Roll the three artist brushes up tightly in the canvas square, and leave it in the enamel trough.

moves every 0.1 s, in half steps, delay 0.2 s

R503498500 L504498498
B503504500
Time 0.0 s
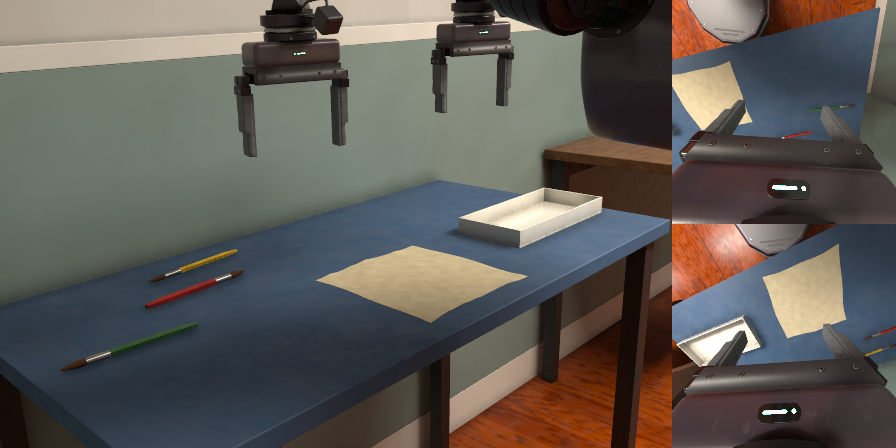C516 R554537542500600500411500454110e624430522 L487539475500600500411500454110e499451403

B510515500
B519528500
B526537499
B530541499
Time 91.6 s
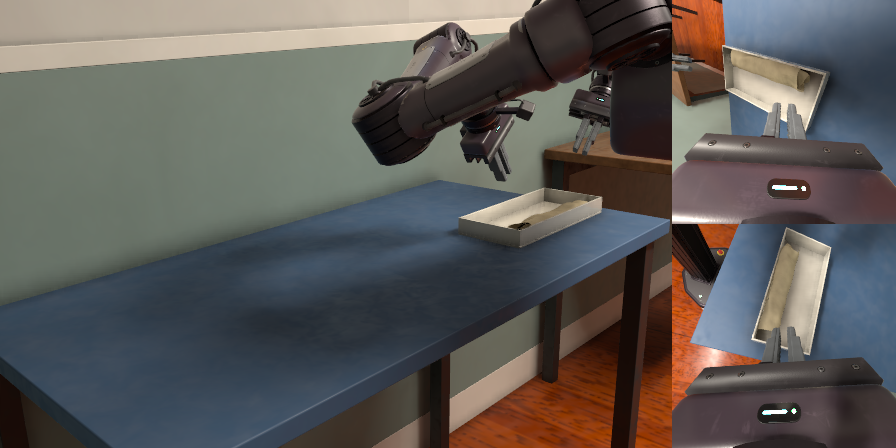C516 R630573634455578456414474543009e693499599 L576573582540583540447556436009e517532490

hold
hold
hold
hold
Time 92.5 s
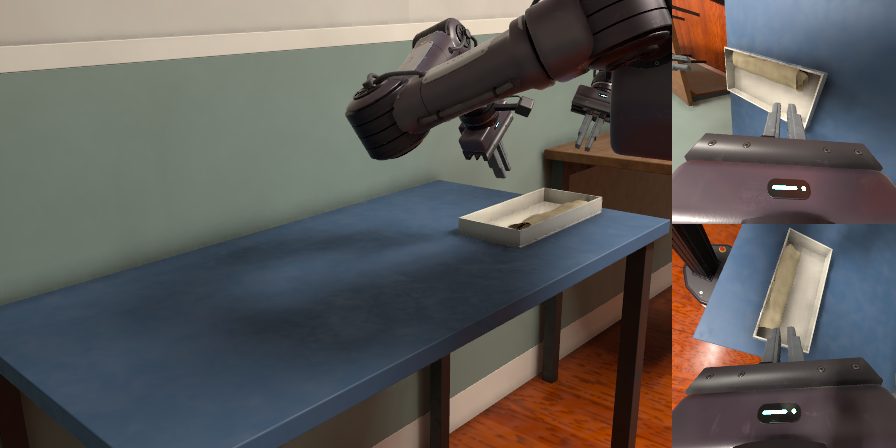C516 R630573634455578456413473542009e693499599 L576572582540583539447556436009e517532490

hold
hold
hold
hold
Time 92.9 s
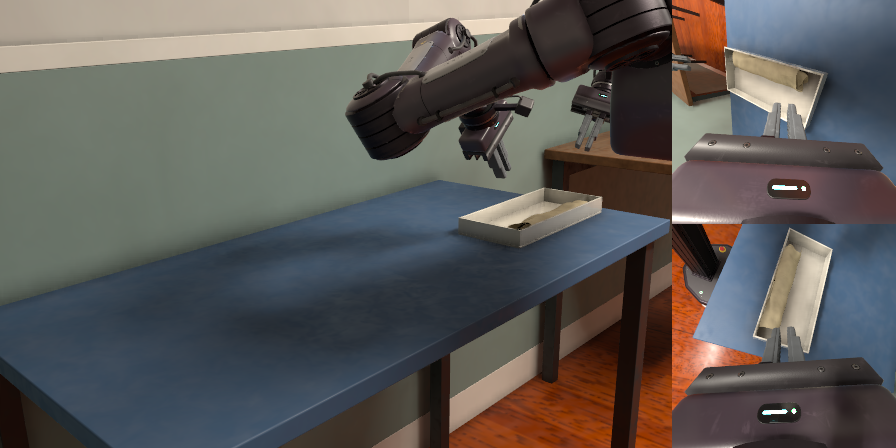C516 R630573634455578456413473542009e693499599 L576572582540583539447556436009e517532490

hold
hold
hold
hold
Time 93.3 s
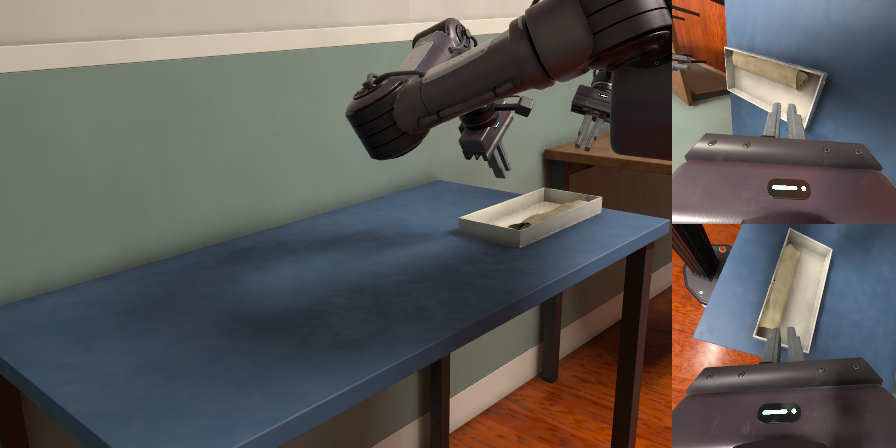C516 R630573634455578456413473542009e693499599 L576572582540583539447556436009e517532490

done
